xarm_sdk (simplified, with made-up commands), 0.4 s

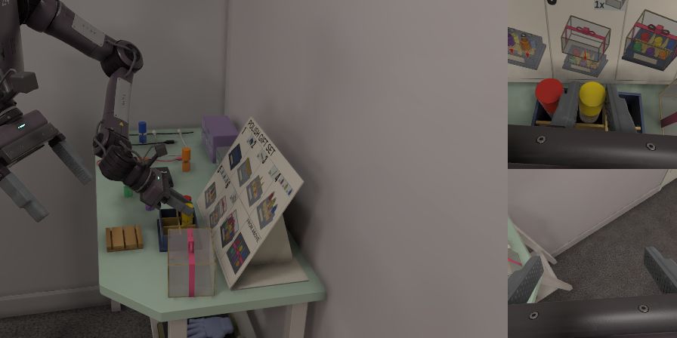R 407 -401 368, 67 -13 -73, -19 -98 0, 110. L 508 97 81, 77 20 -61, 25 -97 0, 27. Base. Camera 701 -1079 741, -2 91 -42, 100 5 6
right.set_servo_cartesian([407.3, -401.2, 368.0, -179.8, -42.9, -11.1])
right.set_gripper_position(850)
left.set_servo_cartesian([507.8, 96.8, 80.9, -179.9, -52.8, 14.6])
left.set_gripper_position(205)
base.move(0.0, 0.0, 0.0)

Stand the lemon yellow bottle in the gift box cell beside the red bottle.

right.set_servo_cartesian([407.3, -401.1, 368.0, -179.8, -42.9, -11.0])
left.set_servo_cartesian([507.3, 97.0, 80.0, -179.9, -52.7, 14.6])
left.set_gripper_position(321)
